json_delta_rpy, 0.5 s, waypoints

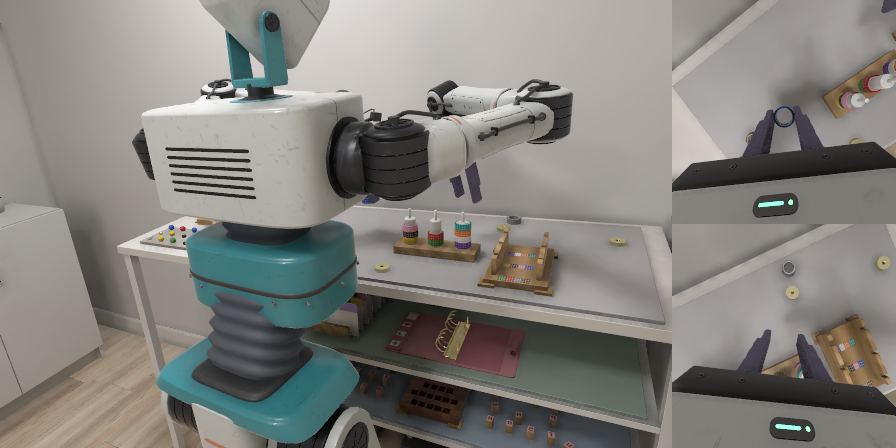R 592 -180 135, 30 -12 -95, -48 -87 -4, 48. L 538 72 126, 24 -10 -97, -38 -92 0, 36. Base. Camera -515 -503 476, 79 52 -33, 52 -85 -9

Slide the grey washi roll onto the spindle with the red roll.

{"right": {"position": {"x": 106.2, "y": -50.2, "z": -46.5}, "rotation": {"roll": -5.1, "pitch": -9.1, "yaw": 17.8}, "grip": 0.40}, "left": {"position": {"x": -38.2, "y": -109.4, "z": 49.1}, "rotation": {"roll": -0.3, "pitch": -0.1, "yaw": -5.8}, "grip": 0.27}, "base": {"forward": -0.1, "left": 0.0, "turn_left": 0.0}}
